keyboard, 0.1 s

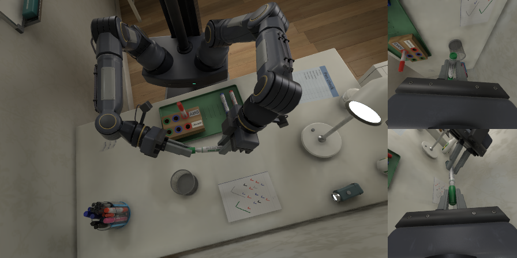R -114 552 149, 90 34 -27, 13 -80 -59, 16. L -13 555 157, -51 83 -23, 8 -22 -97, 15. Base. Camera 774, -16 92 36, 99 17 0

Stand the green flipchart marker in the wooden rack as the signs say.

R> x16 L> a8 r1 x15
